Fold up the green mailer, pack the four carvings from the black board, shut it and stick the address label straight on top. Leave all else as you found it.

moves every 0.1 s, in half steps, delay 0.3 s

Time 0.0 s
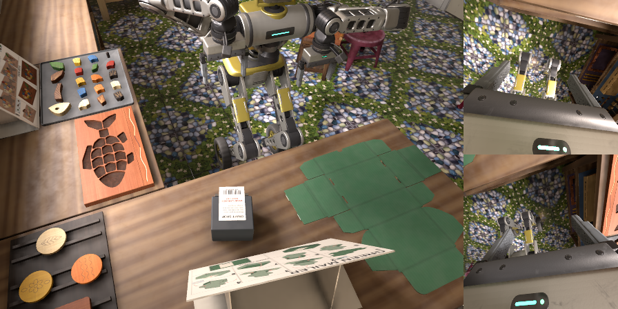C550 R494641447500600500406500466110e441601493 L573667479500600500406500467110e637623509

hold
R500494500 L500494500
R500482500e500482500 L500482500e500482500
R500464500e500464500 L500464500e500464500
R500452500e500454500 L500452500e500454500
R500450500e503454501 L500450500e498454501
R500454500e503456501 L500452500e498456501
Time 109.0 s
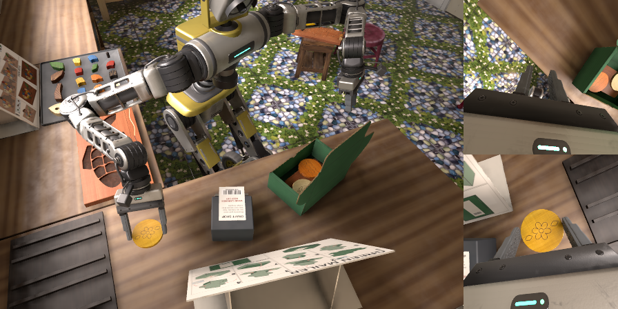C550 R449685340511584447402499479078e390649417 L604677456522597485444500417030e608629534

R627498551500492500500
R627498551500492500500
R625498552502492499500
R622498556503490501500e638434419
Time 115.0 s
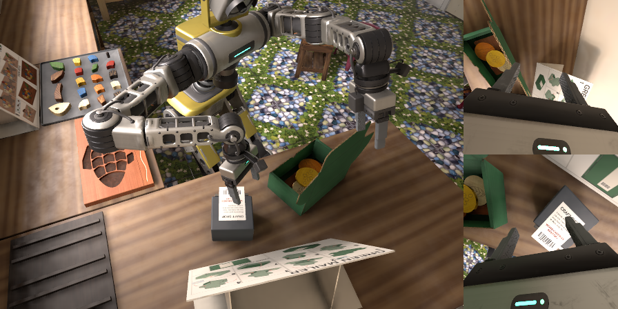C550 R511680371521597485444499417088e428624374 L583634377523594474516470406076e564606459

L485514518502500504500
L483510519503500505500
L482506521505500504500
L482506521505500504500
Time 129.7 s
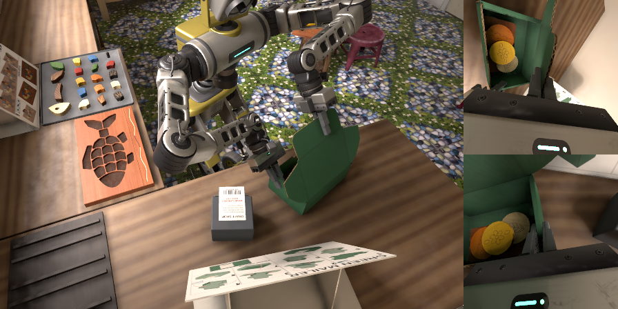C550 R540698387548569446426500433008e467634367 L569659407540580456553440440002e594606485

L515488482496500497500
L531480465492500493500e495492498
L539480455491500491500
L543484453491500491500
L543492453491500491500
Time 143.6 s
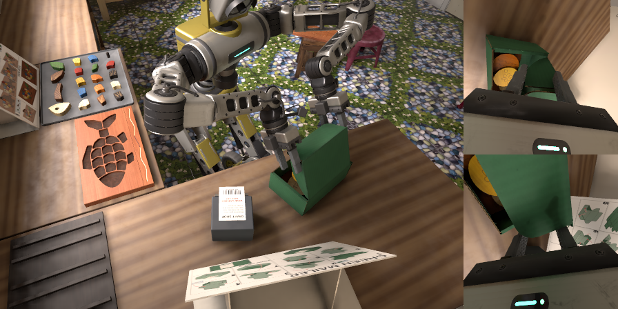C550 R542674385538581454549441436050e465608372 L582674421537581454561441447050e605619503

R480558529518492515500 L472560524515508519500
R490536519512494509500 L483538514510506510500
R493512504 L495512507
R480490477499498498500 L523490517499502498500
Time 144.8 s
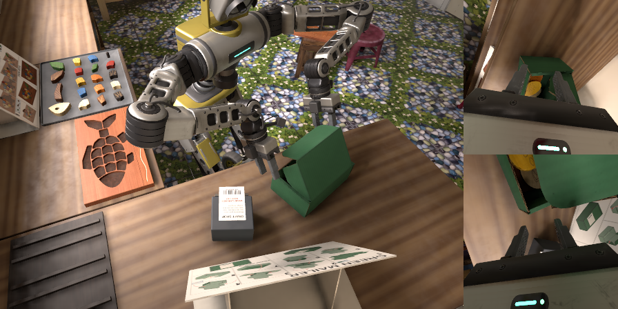C550 R529686389534587465555451432050e454614369 L580686434526587458563452440050e608625514

hold
R501500497
hold
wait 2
R500496500e501490502 L500498500
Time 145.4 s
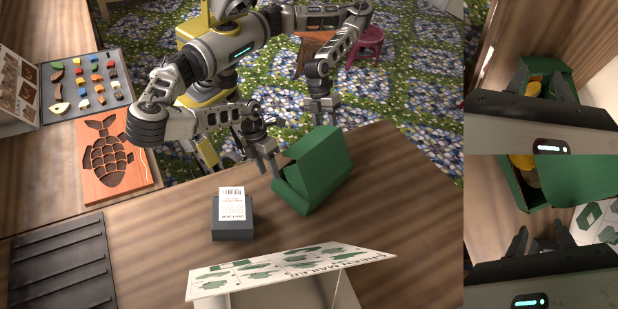C550 R529686389534587465555451432050e455614369 L580686434526587458563452440050e608625514

R500486500e503480501 L500488500e499482498
R500472500e503468501 L500472500e499466498
R500460500e500458500 L500458500e500456500
R500450500e498454501 L500450500e500454500
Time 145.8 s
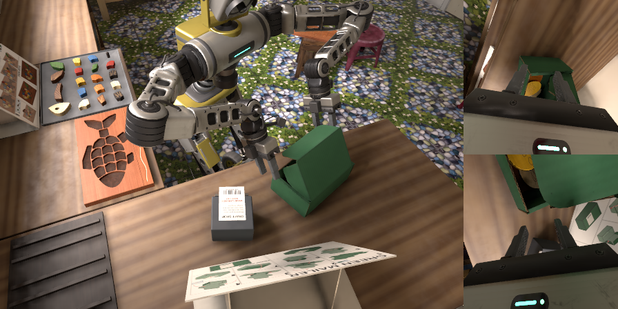C550 R530685388534587465555451432050e454613370 L580686434526587458563452440050e608625514

R500444500e496450502 L500444500e499450503
R500452500e498454501 L500452500e500454500
R500456500e500458500 L500456500e500456500
R500456500e500458500 L500456500e500456500
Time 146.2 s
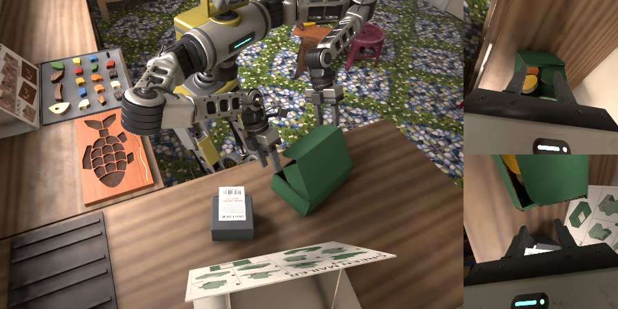C550 R530676388534587465555451432050e454605370 L580676434526587458563452440050e608616514

R500458500e500458500 L500458500e500458500
R500460500e500458500 L500460500e500460500
R500462500e500460500 L500462500e500460500
R500462500e500462500 L500462500e500462500
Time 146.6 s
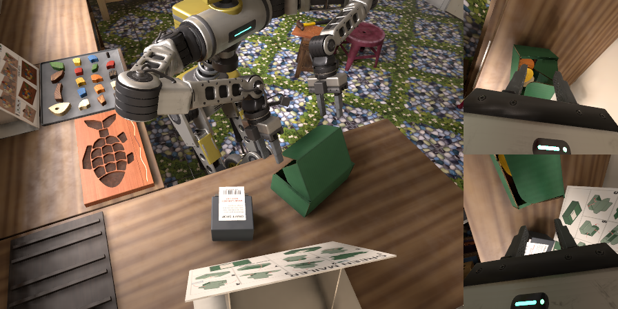C550 R530665388534587465555451432050e454595370 L580665434526587458563452440050e608606514

R500466500e502464499 L500466500e500464500
R500476500e505468497 L500476500e501470497
hold
hold
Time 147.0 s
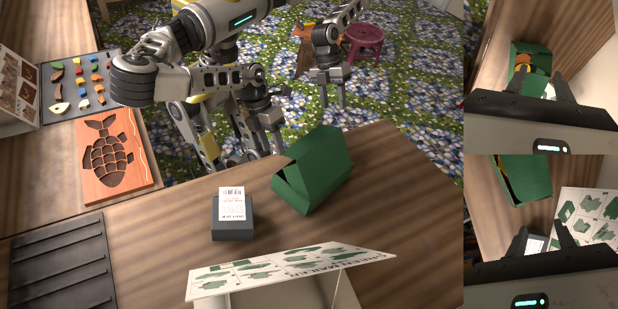C550 R530657388534587465555451432050e454586370 L580657434526587458563452440050e608597514

hold
hold
hold
R498530467488500486476 L523508487499502489500
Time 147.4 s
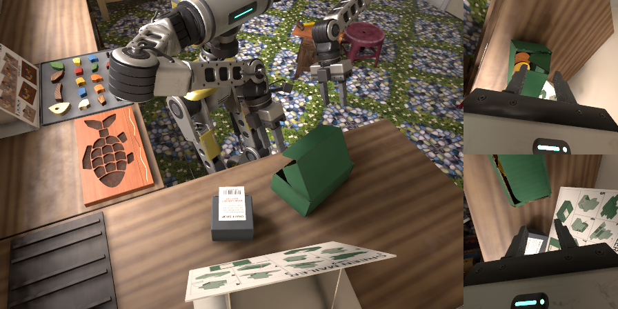C550 R530655388534587465555451432050e455582370 L580655434526587458563452440050e608593513

R496560438475498471500e453576489 L546516475500502479500
R489572431469498465500e437608494 L534514467502502483500
R484566434469500465500 L511506462503502489500
R473558447467500466500e425598517 L487498457504502495500
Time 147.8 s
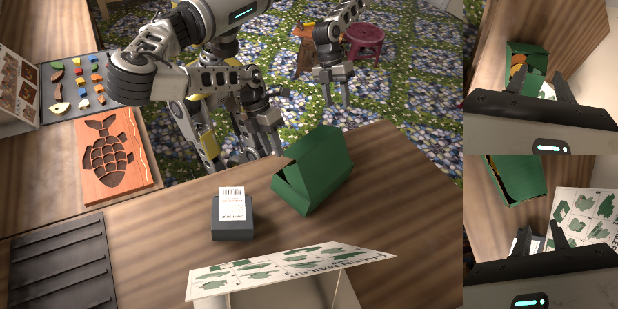C550 R529659384540582460552443436026e453585369 L583656432530585457560448439050e608594513

R458550466467498466500e420588526 L466494450505500502500
R439540488471498468500e431562532 L451492449506500503500
R427526513472498470500e437542530 L449492448507500505500
R415514533474498473500 L449492448507500508500
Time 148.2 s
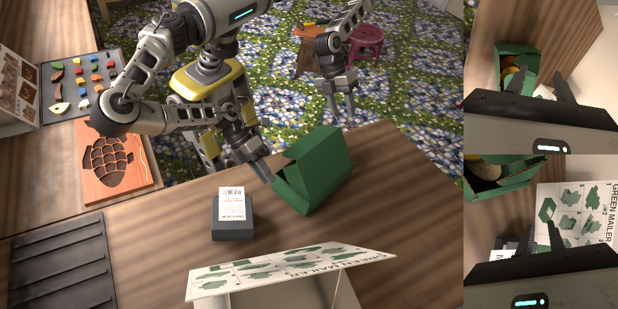C550 R525673371558558443535419452026e439606369 L584658424535584460556446437050e607594504

R407504547477498474500 L448492447507500508500
R403500556478498473500e456524531 L448492447506500506500
R401500557477498474500e461530533 L449492448507500505500
R422498545482500480500e472524524 L460492460506500506500
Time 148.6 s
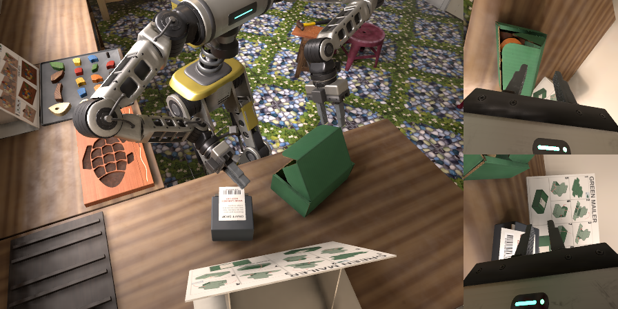C550 R508678375569532435516406470026e425616376 L573656412532588464559452434050e601593489

R462498523e488512511 L480496481
R494498506496500497500 L498500496
hold
hold
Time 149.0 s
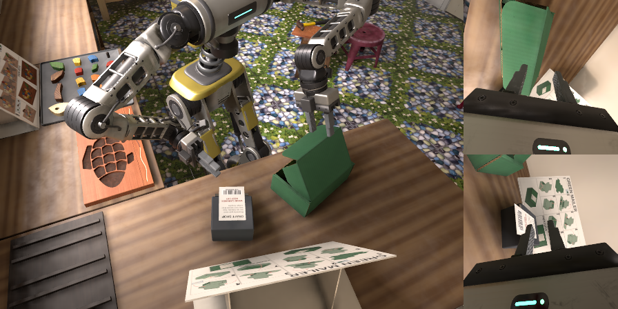C550 R490678386573512433501401483026e417621382 L563654403528591469561458433050e593593476

hold
L497534504
L495566507
L493570508
L493558508
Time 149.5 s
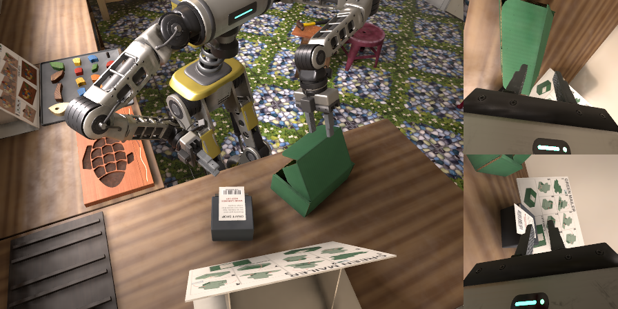C550 R490678386573511432501401484026e417622383 L564655403528591468561458433050e593595476

L492554507
L494556506
L496556505
R502504499 L497554506503502501500
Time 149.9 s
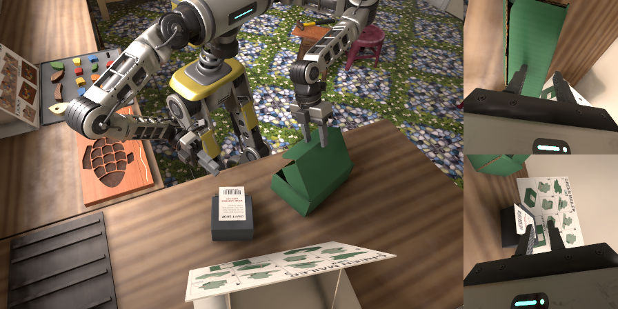C550 R490678386573511432501401484026e417622383 L562668404528591468561458433050e592600475

R503520496 L495544507511500508500
R503538496 L493532508521500518500
R503546496 L492522511535500531500
R504546495 L489512513544500538500
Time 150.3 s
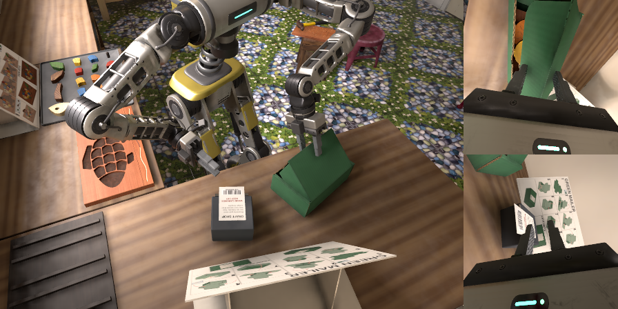C550 R490679386573511432501401484026e418623382 L561680406527591470560459431050e591608474

R508540493 L487520514537500534500
R509534491 L485532515526500527500
R514524488 L490538510515500515500
R518512483 L496536505
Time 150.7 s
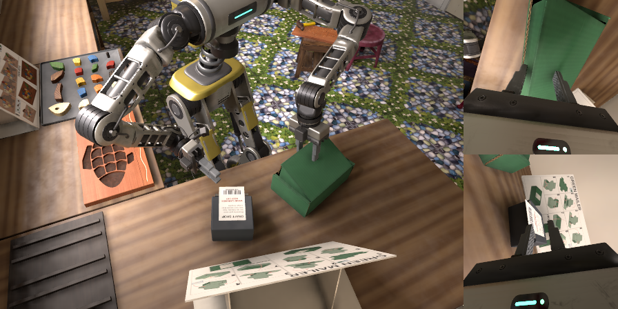C550 R491687385573511432501401485026e421629382 L559684408509599491566487426050e590611473

R523506480 L498524501
R521506479
R513504486
hold
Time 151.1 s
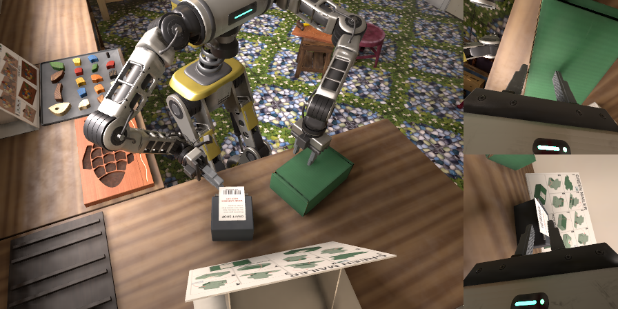C550 R494692382573511432500401485026e425632382 L558690409497600503567504425049e587616471

hold
hold
R477498520500500500524
R458488539 L499514503
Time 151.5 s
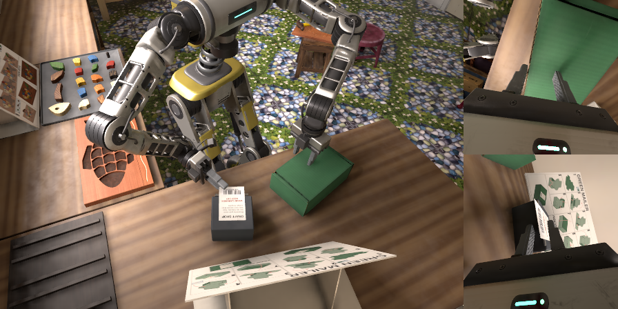C550 R496693380573511432501401485026e425632382 L558690409498600502567503425049e587616471

R468452529 L499492503
R497420506503500501500 L499468503
R527420487508498507500 L509450504497500499500
R551440476517494514500 L523450508491502496500
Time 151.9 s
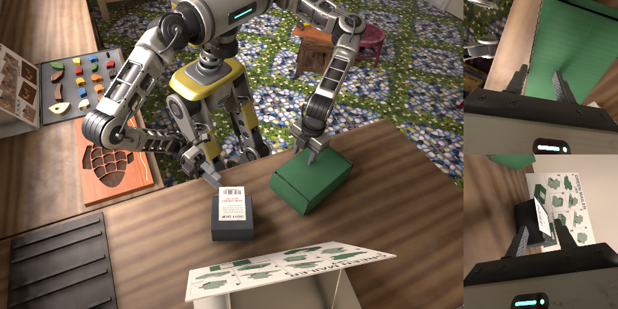C550 R491691385573511432501401484050e423632383 L558690410498600502567503425050e588616471

R575466466525492520500 L549470519479502491500
R591486461531490526500 L572490527470504487500
R593496465532490528500 L581498531466504484500
R587502470532490528500e536488473 L578498530466504484500
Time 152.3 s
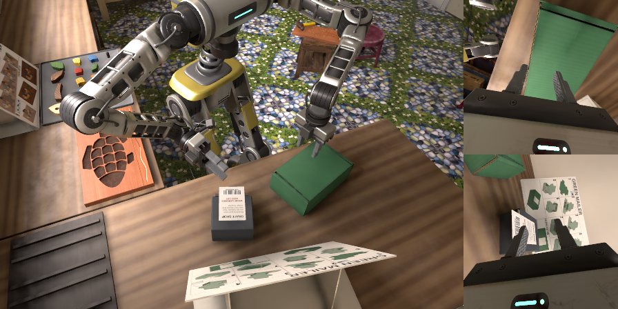C550 R498676382573523436509403475050e415618383 L561681411500600498566499425050e591611474

R583512477533490527500 L577500533466504484500
R580532488537490530500 L582502532464504484500e534502602
R578552500541490532500 L577512533464504485500e524508597
R576568513543488536500 L557542525475502488500
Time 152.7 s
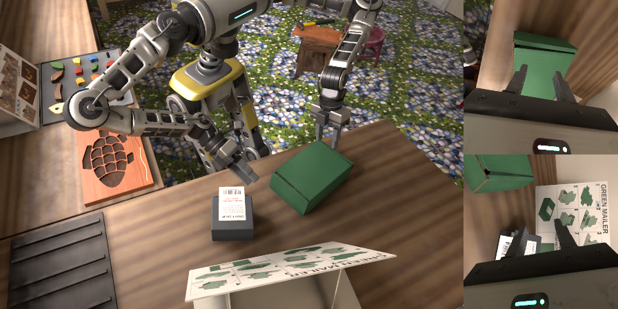C550 R518675374570551450530416456050e419613379 L578680418511596473562472427050e603608492

R566570521540488535500 L534562516487502493500
R539542513525494520500 L516544507
hold
hold
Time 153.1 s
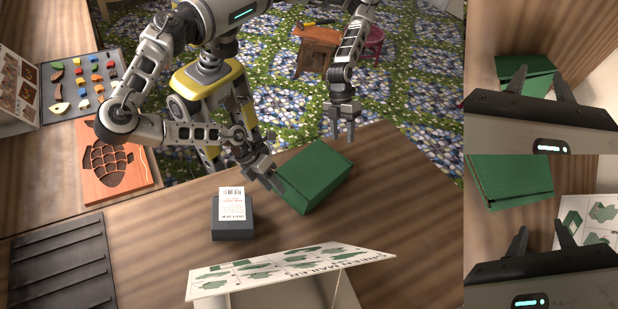C550 R535687375557578475553442438050e438614371 L592686424519586452557451434050e608611511

hold
hold
hold
R499500503
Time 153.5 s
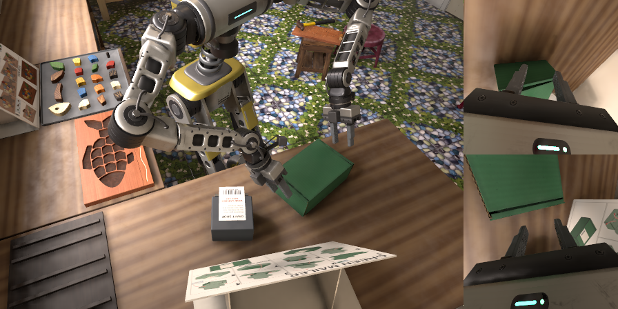C550 R538690376553583482556450435050e446614369 L594690424519585451556450434050e608614513

hold
hold
R501506502 L499504498
R505530504501498502500 L493528495500498500500
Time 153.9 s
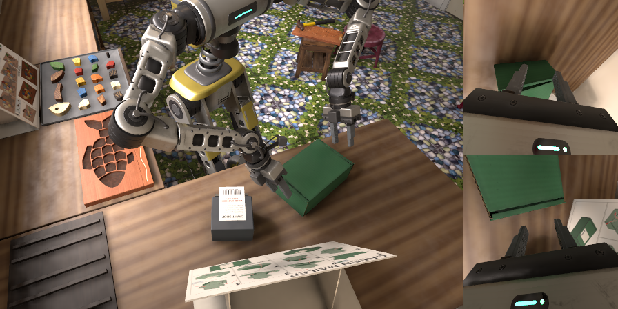C550 R538690376553583482556450434050e446614369 L594690424519585451556450434050e608614513

R511552508 L486554492500496500500
R517552511500498500500 L482556487
R519538514 L481540486500498500500
R516520512 L483520486
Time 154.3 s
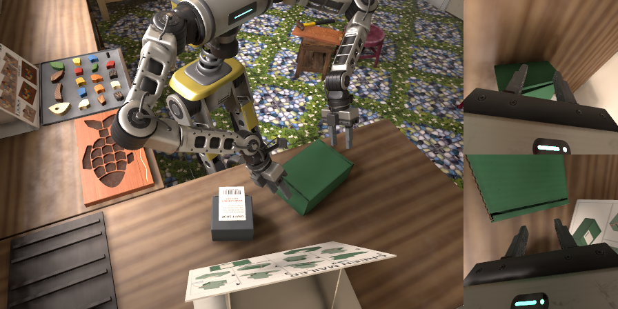C550 R539695377552584482557450435050e447615369 L592694424519585452557450435050e607616511

R510508510 L490506490
R506500506 L494500494
L496500497498500501500
R505498504500498500500
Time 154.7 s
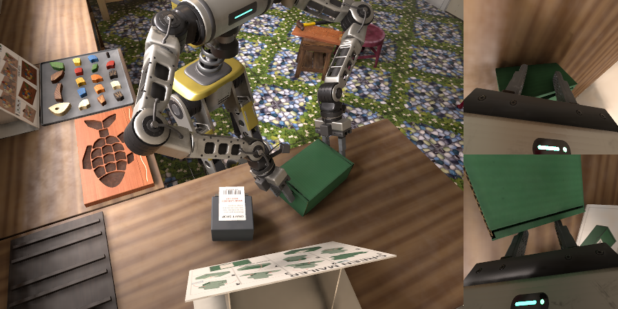C550 R542702379552583483557450435050e453621370 L589701421520585452558450435050e605623507

hold
hold
R506498506 L494498497
L493498495
